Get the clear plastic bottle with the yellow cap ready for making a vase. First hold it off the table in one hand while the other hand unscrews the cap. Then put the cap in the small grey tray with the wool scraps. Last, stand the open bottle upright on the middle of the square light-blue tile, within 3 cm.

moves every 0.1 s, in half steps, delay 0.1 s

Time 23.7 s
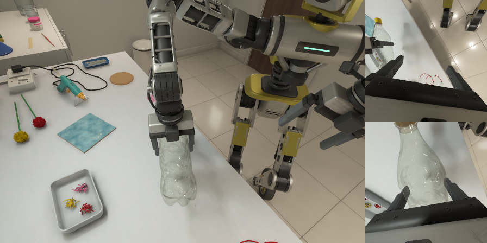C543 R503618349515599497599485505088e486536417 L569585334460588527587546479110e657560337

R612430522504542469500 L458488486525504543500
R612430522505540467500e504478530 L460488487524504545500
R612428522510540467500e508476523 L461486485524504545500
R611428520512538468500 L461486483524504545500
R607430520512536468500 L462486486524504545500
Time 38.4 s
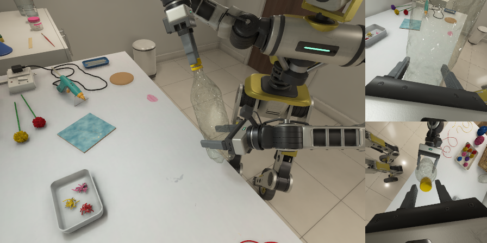C543 R509566378536585462464476410046e490542467 L524617360426551544557512581080e636588345

R500500500526560474500
R500500500516538483500
R500500500508518492500
R500500500501506498500
hold
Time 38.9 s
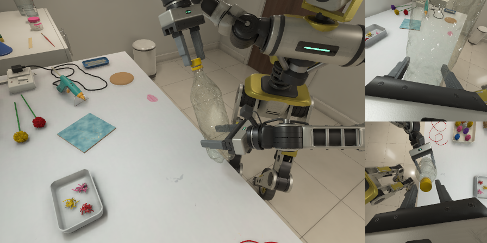C543 R509566378536585463434495425046e493537469 L524617360426551544557512581080e636588345

R500500500500500500460
R500500500500500500460
R500500500500500500470
hold
hold
hold
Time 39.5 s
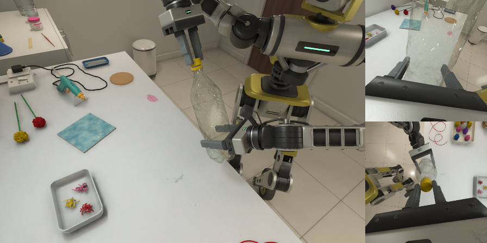C543 R509566378536585462434495425030e493537469 L524617360426551544557512581080e636588345

R500500500495486507500
R500500500488470512500
R500500500477448523500
R500500500469428532500
R500500500465416537500
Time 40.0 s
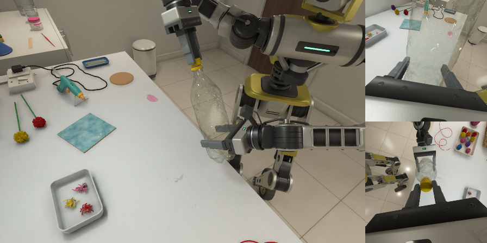C543 R509566378536585462468473409030e489543467 L524617360426551544557512581080e636588345

R500500500464412539500
R500500500464410539500
R500500500463410541500
R500500500463410541500
R499500502463408541500
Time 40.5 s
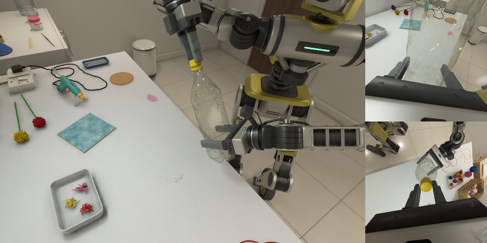C543 R509566378536585462556448435030e485552463 L524617360426551544557512581080e636588345

R499500502463408541500
R500500500464410539500
R500500500464410539500
R499500502463408541500
R499500502463408541500
